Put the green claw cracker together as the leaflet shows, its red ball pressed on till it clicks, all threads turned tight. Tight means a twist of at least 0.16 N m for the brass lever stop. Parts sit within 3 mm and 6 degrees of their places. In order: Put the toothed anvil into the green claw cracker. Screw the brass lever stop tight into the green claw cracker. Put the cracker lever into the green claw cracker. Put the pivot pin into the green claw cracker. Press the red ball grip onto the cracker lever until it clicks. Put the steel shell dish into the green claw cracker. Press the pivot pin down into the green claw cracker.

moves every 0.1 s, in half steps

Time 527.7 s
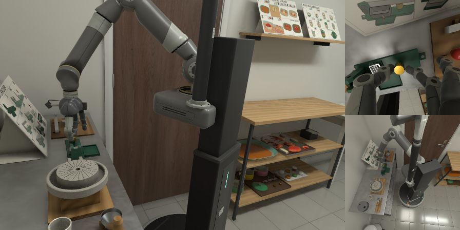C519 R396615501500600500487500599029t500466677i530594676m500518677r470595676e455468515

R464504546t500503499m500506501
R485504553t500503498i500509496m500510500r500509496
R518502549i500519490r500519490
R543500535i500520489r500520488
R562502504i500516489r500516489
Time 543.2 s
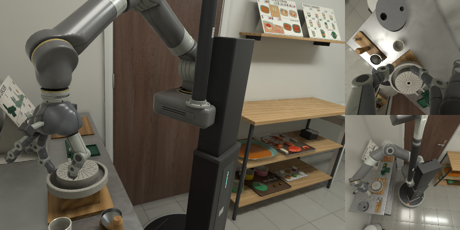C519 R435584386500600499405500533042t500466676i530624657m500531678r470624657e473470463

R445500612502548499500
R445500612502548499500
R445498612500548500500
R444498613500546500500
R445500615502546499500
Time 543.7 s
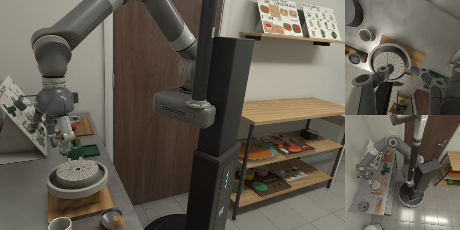C519 R420584417500600499430500571042t500466676i530624657m500531678r470624657e473460479

R445500615502548499500e494484549
R444500613503548500500e494488549
R444500613500548500500e495490544
R445498612500548500500
R445500612502548499500
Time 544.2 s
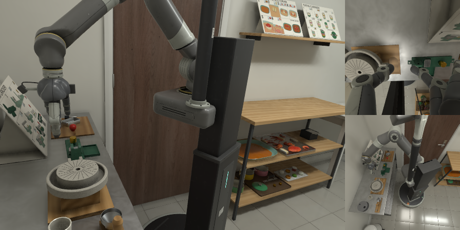C519 R405584448500600499470501595042t500466676i530624657m500531678r470624657e472457492

R444500613503548500500
R444500613501548502500
R445498612500546500500
R445498615500546500500
R445500615500548500500
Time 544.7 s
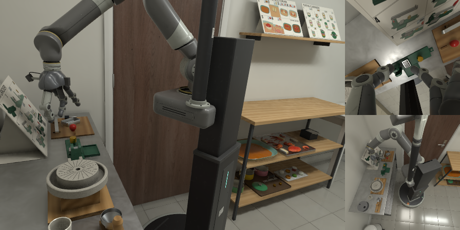C519 R389584480500600499515501599042t500466676i530624657m500531678r470624657e468457501

R445502612501548502500
R445500612503548500500
R444500613502548499500
R444500613500548500500
R445500615501548502500
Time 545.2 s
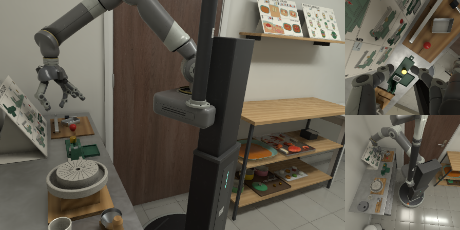C519 R374584511501600500559500581042t500466676i530624657m500531678r470624657e460464509

R447500613501548502500e465534540
R445500612501548502500
R444512610501546502500
R450536601501542502500
R462564580501534502500
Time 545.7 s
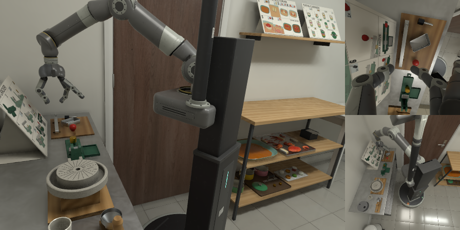C519 R360589540501600500587499549042t500466676i530624657m500531678r470624657e448477520

R477590547500518503500
R491594519500506503500
R498572501501502502500
R500542497
R502520499
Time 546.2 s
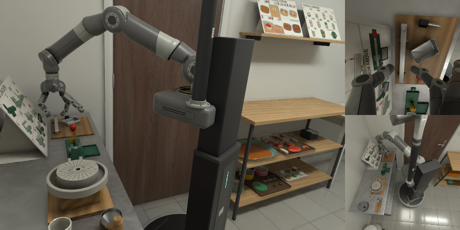C519 R358607545501600500590499543042t500466676i530624657m500531678r470624657e441490523

R500508500
hold
hold
hold
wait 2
R503512498t500505500m500496500
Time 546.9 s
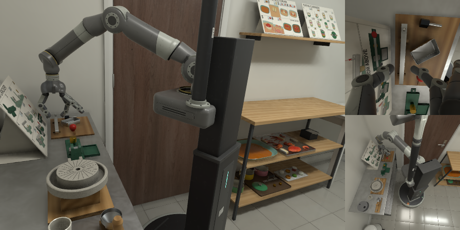C519 R358608544500600500590500544042t500466676i530624657m500531678r470624657e441490523

R504526495
R504540495m500496500
R502546496t500505500m500496500
R503540498t500505500m500496500
R502528499m500496500
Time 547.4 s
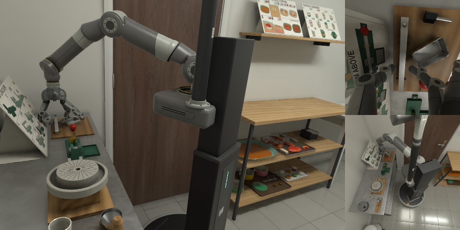C519 R359618543500600500590500544029t500473676i530624657m500525678r470624657e439495523

R500514500t500505500m500496500
Rt500504500m500496500
Rt500504500m500496500
Rt500504500m500496500
Rt500504500m500496500
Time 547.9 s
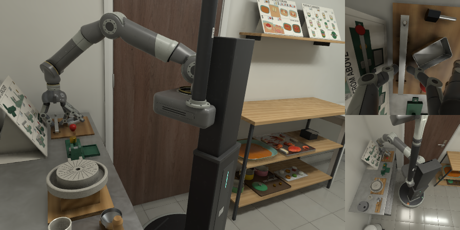C519 R359620543500600500590500544019t500478676i530624657m500520678r470624657e438496523

Rt500504500m500496500
Rt500499500m500496500
Rm500499500
Rt500509497i500497502m500488495r500497502
Rt500519493i500493506m500475488r500493506
R500496500t500525488i500493506m500466481r500492506
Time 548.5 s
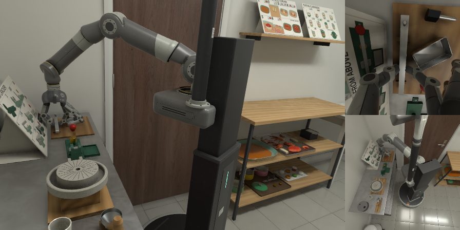C519 R359620543500600500590500544010t500482675i530620661m500515677r470620661e438496523

R500478500t500523489i500492506r500492506
R502454499t500523489i500492506m500466481r500492506
R509424491t500522490i500492506m500465481r500492505
R519406479500500497500i500492505r500492505
R541420451504500492500i500492505r500492505e535434467
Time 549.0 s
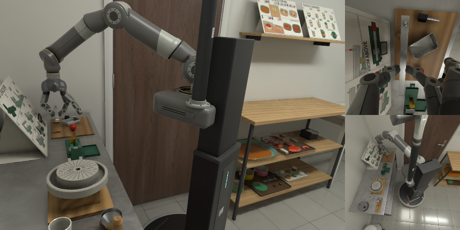C519 R362603540501600501590499544009t500483675i530608670m500515677r470608669e443486520

R562450422506500488500i500492505r500492505
R574476404508498487500i500492505r500492505
R577490402508500487500r500491504
R580498402507500485500
R581500404508500484500
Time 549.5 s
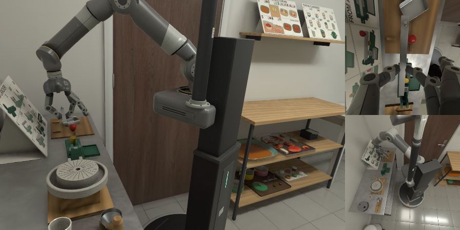C519 R382598515512599507589486544009t500483675i530599675m500515677r470595676e452472505

R580500402509500486500
R578502401508500487500
R576504407507500485500
R565508420506500488500
R544518445504500492500e506506474
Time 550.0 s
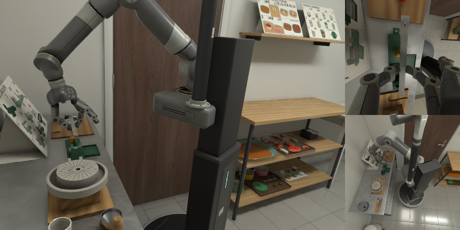C519 R401600490522597513587474542009t500483675i530599675m500515677r470595676e460468489

R523524471502500493500
R510518490
hold
R502500499
hold
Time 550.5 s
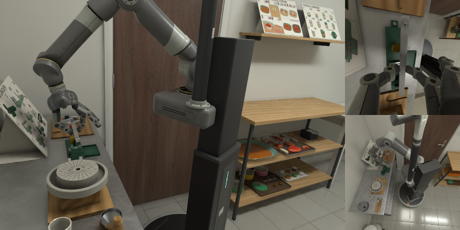C519 R403603488525596514586472542009t500483675i530599675m500515677r470595676e459470487

hold
hold
hold
R496504498
R492508496503502500500
R492510496
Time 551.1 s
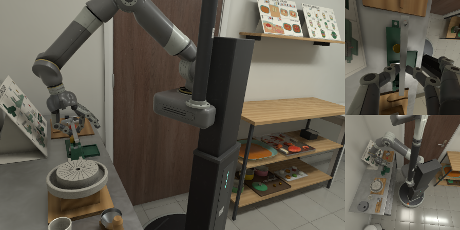C519 R403604488525596514586472542009t500483675i530599675m500515677r470595676e458471486

R492508496
R493504498498500504500
R494504499496500508500
R501504502490500517500
R508506504489500525500
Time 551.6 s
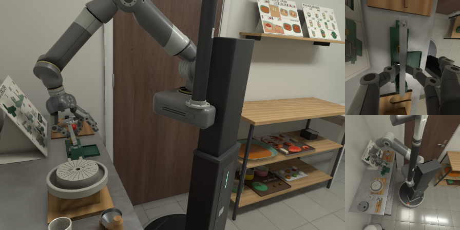C519 R401607487518598511588479542009t500483675i530599675m500515677r470595676e459470487

R512508506489500525500
R510512503489500523500
R504518502
R501520502
R500512500
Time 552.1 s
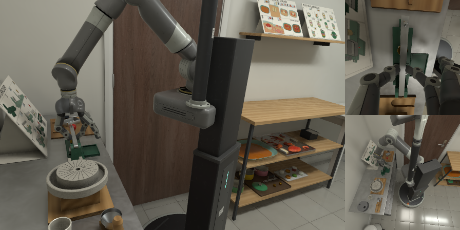C519 R402610488503600504590495543009t500483675i530599675m500515677r470595676e462465491

R500504500
hold
hold
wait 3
Rt500514495i500502499m500478490r500501500
Rt500496504i500508495m500493499r500509496
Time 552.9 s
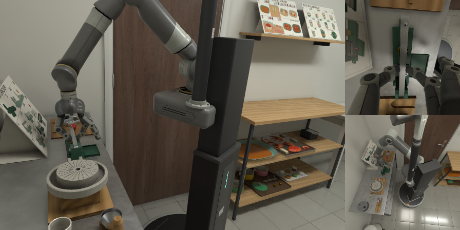C519 R402612488503600505590495543010t500482675i530600675m500516677r470596675e462465491

Rt500463510i500513492m500528508r500516492
Rt500435504i500521485m500562504r500521487
R500502500t500437499i500519486m500569500r500516489
Rt500457493m500547494r500514489
Rt500477493m500523494
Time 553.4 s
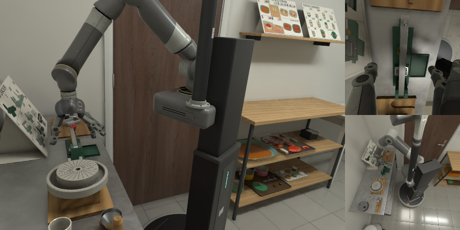C519 R402612488503600505590495543139t500419681i530623658m500582682r470619661e462466490

Rt500487494
Rm500504498
R495500511498498501500t500505498m500493499r500501499
R488498531498492501500t500510499m500489499
R475496560498486501500t500512500m500489500
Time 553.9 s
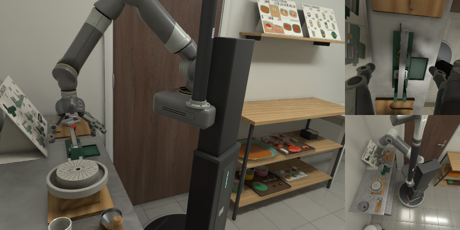C519 R400611492503600504588496547140t500417676i530625657m500580678r470624657e461465493

R460496588498480501500t500510500m500489500
R452496607498476501500t500508500m500488500
R449496614497474500500t500506500m500490500
R449494617498472501500t500506500m500496500e475516585
R448494619497472502500t500506500m500497500e478520585
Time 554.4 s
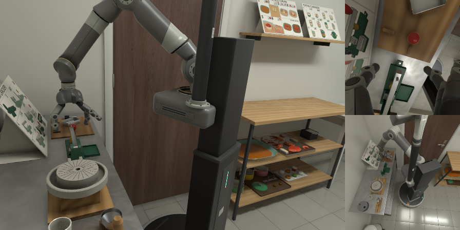C519 R387610522501600503574497567116t500428677i530625657m500568678r470624657e455469511

R447494621497474502500t500501501i500499501m500490501r500498502e480526581
R447494618498474501500t500499499i500500499m500499500r500501500
R449494614498474501500t500502499
R453496609497474502500t500508500i500499500m500491500r500498502
R460498591497478502500t500503499i500503497m500502499r500499500
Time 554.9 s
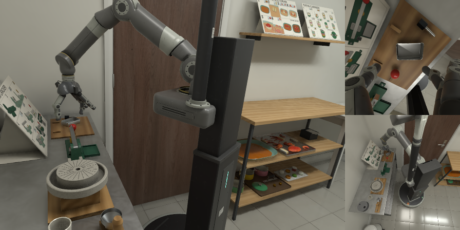C519 R373609553500600500555500584105t500432676i530619662m500560679r470623659e449478532

R473498564498486501500t500501500i500503497r500501499
R483498535500492500500i500503497r500503497
R492498516t500499500
Ri500506494m500501500
hold
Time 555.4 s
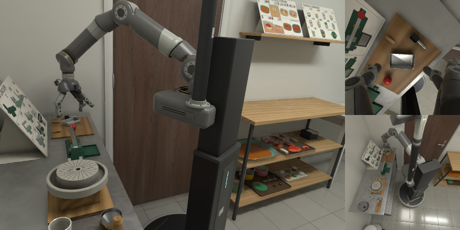C519 R370609561500600500550500586111t500432676i530618663m500566678r470622659e448483538

hold
hold
hold
hold
R500512500t500505500i500506495m500494500r500503497
R500526500
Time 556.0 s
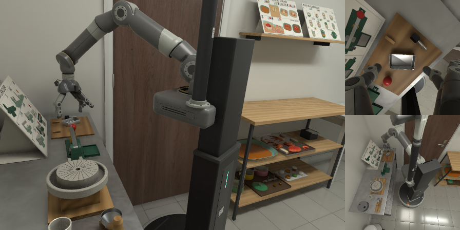C519 R370610561500600500550500586106t500434676i530621660m500563678r470622660e448483538

R500540500m500494500
R500544500m500494500r500503497
R500540500t500502500m500494500
R500530500t500502500m500494500
R500516500t500504500m500494500
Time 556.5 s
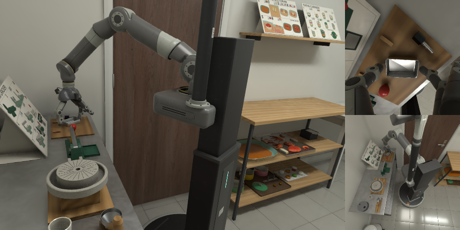C519 R370620561501600500550500586095t500437676i530625657m500556678r470621660e444490539

Rt500504500m500494500
Rt500504500m500495500
Rt500504500m500495500
Rt500504500m500495499
Rt500504500m500495498
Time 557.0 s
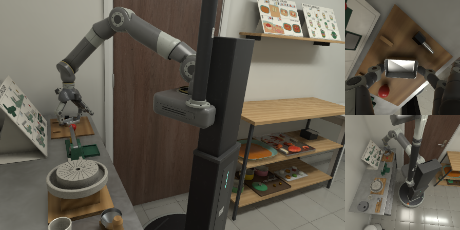C519 R370621561500600500550500586083t500442676i530625657m500548677r470621661e444490539

Rt500501500m500498501
Rt500504500i500499501m500493501r500503497
Rt500508500i500495504m500487500r500499501
Rt500511500i500491507m500483498r500495504
R502498499500498500500i500492506r500493506
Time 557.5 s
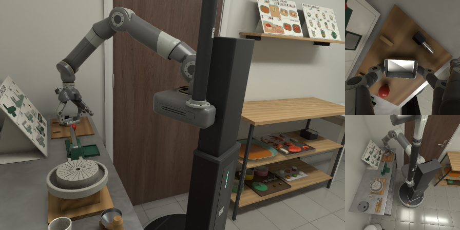C519 R370620561500600500550500586080t500443676i530618663m500546678r470617663e444490539

R504484502500492500500t500512499i500492506r500492506
R509472506501482502500t500511499i500492505r500493505
R520478510501458502500i500492505
R531492515500438500500i500492505r500499501
R533498518499428498500i500492505
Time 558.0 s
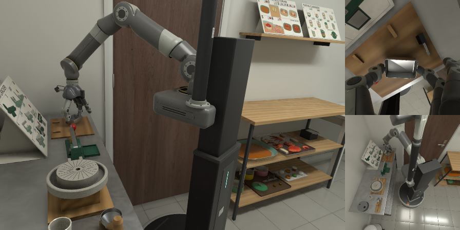C519 R375616563499600500515500599079t500443676i530606670m500546678r470607671e448484542

R535500517499426498500i500492505e526486543
R535498517500428500500i500491504
R532502516500434500500
R523516511499454498500i500495502
R512526506499474498500
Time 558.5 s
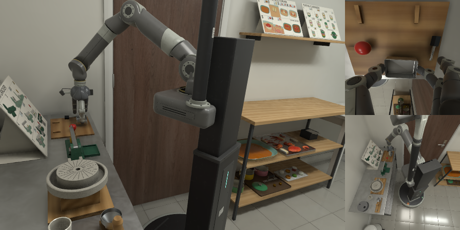C519 R383619567500600500459500591079t500443676i530596675m500546678r470608670e454482551

R507520502
R503506500500498500500
hold
hold
R498500501500500500500t500508500m500488498
R500498500t500503500m500496500
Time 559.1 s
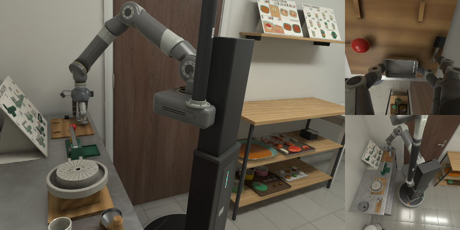C519 R383620567500600500456500590079t500443676i530595676m500546678r470608670e454483552

R500496500t500499500m500501500
R500496500t500498500m500502500
R500494500t500496500m500503500
R501490502t500495500m500503500
R501480502t500495500i500514493m500508500r500508494
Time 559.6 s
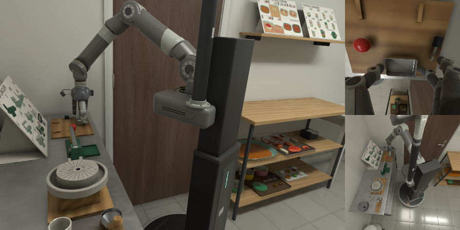C519 R383618567500600500456500590088t500439676i530595676m500551678r470609670e454482552

R502474499t500498500i500517491
R502472499t500501500i500517490r500509493
R500476500t500502500i500516489r500510492
R500488500i500513490r500508493
Ri500509493m500501500r500506495
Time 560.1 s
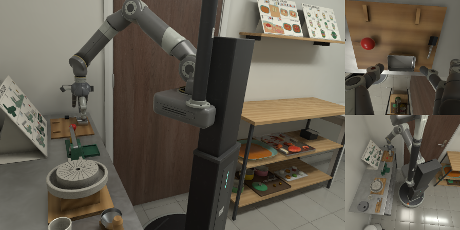C519 R383613567500600500456500590094t500439676i530621660m500557678r470622659e456479551

hold
Ri500502498r500503497
R500498500500498500500t500504500i500501499m500496500
R496494501500488500500t500512500m500488498
R491492504500474500500
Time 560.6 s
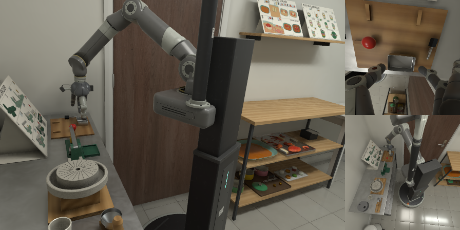C519 R383612567500600500450500587081t500446676i530625657m500550677r470622660e456479552

R488494507500454500500t500509498m500488491
R483496507500438500500t500510490m500487484
R479498508500430500500t500511485m500495492
R477498509500426500500t500510485m500496492
R477498509500426500500t500503494
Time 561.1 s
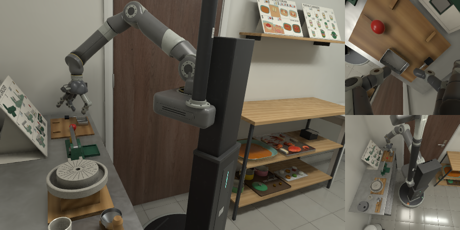C519 R377611569500600500409500541051t500462661i530625657m500536663r470621660e456483557

R479500508500424500500
R479500508500424500500t500499500e499526526
R478500511500424500500t500501498
R478498511500426500500t500501502i500499501m500498499r500503497
R479500508500426500500t500501504i500496503m500494498r500501499
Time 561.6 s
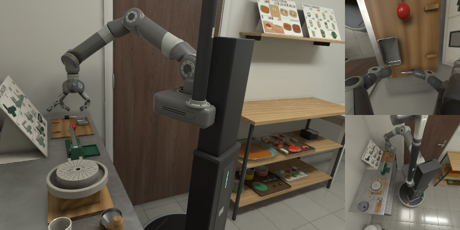C519 R371611572500600500405500470048t500462660i530624657m500534661r470621660e455490563

R478500507500424500500t500501500i500499500m500501500r500503497
R477500509500424500500i500501499m500502501r500505496
R477500509500426500500t500500497m500503501
R478502511501426502500
R477502509501424502500r500501499
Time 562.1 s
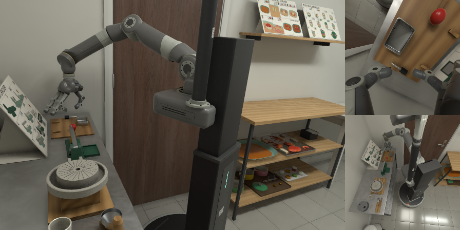C519 R365611574500600500449500414048t500463659i530625657m500535661r470625657e453497565

R477502509500424500500
R477504509500424500500
R477504509500426500500
R479504508500428500500
R480508507501436502500
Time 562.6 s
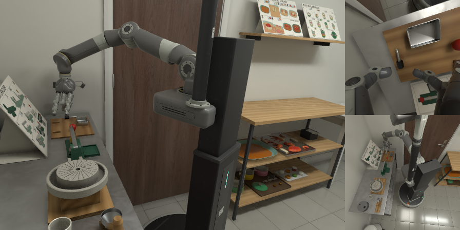C519 R359612577500600500518500402048t500463659i530625657m500535661r470625657e450506565

R486514505501454502500e495528506
R494518502500474500500e496524505
R497514502500488500500
hold
hold
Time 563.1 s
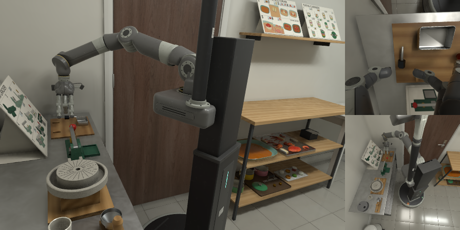C519 R357615577500600500536500407048t500463659i530625657m500535661r470625657e449511566

hold
hold
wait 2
R501512502t500505499m500495499
R501526502
R500542500
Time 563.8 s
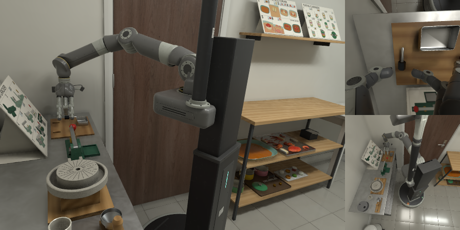C519 R358619578500600500536500407041t500466658i530625657m500531660r470625657e449512566

R500548500t500503500m500495500
R500542500t500506500m500495500
R501528502t500506500m500495500
R501514502m500495500
Rt500503500m500495500
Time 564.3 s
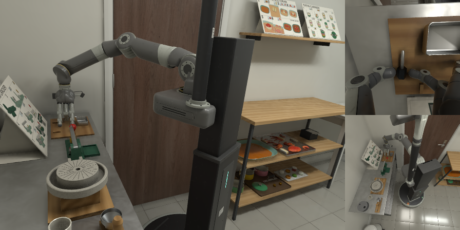C519 R358627578500600500536500407028t500472658i530625657m500524660r470625657e447518566

Rt500503500m500495500
Rm500495500
Rt500504500m500495500
Rt500504500m500495500
Rt500504500m500500501
Rt500501498i500499501m500497498r500499501
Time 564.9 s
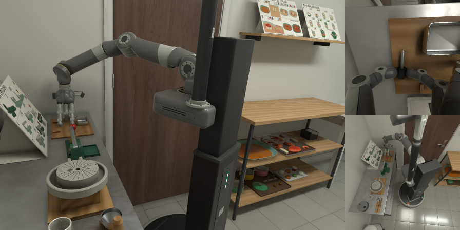C519 R358627578500600500536500407019t500476659i530625657m500519661r470625657e447518566

Rt500503497i500494505m500493496r500495504
Rt500504497i500493506m500490495r500493506
Ri500492506r500493506
Rt500506498i500492506m500491496r500492506e497494492
Ri500492506m500491496r500492506e491486481
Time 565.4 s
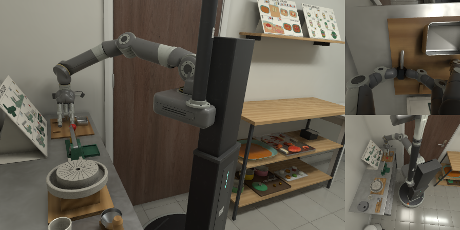C519 R358627577500600500536500407018t500476657i530619662m500517659r470620661e447518565

Ri500492506r500492506e488482474
Ri500492506r500492506e488480469
Re488482469
Ri500492505r500492506e488484469
Re488486469
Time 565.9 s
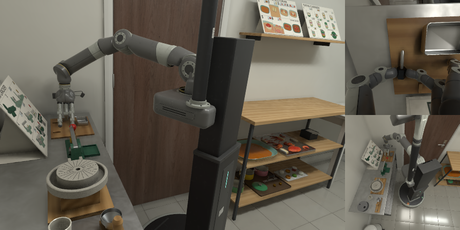C519 R358627577501600498536498407017t500476658i530615665m500517659r470615665e443514558

Ri500492505r500492505e488484467
Ri500492505r500493505e487486465
Re487488462
Ri500492505r500492505e488490464
Rr500494504e488492464
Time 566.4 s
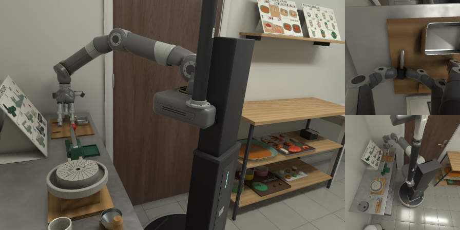C519 R358627577501600497536497407017t500476658i530612666m500517659r470613667e440512550

Re487494462
Ri500492505r500492505e489494461
Re486498461
R498498504e492492466
R498478504
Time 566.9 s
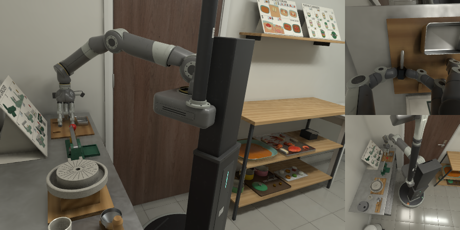C519 R358626577501600498536497407017t500476658i530610668m500517659r470611668e437512543

R502450499504502502500i500492505r500492505
R514418485501514502500i500492505r500493504
R532408466499530498500i500491504
R558434443494550499500i500493503r500496502
R575468423490566497500i500495502r500497502
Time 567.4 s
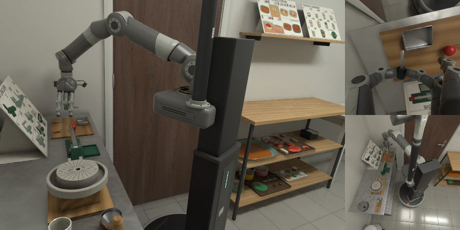C519 R365609570499600497514497401017t500476658i530597675m500517659r470601674e443491536

R585488416489574498500e537414446
R587496412487576499500e541420445
R590498412487576502500m500491497r500500499e545426450
R588498413488576504500e548432443
R588500413491576504500e552436442
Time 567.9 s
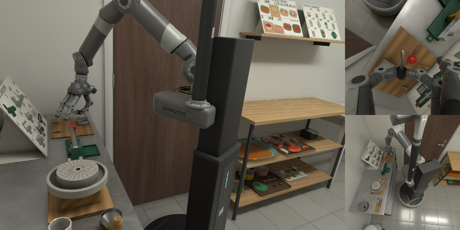C519 R388607546491599488445485418017t500476658i530595676m500517660r470599675e455468521

R587500412491576504500t500507497m500491496r500496502e554442448
R580500412490576507500e556448452
R572500413493576508500
R562500412496574508500
R555500413497574510500
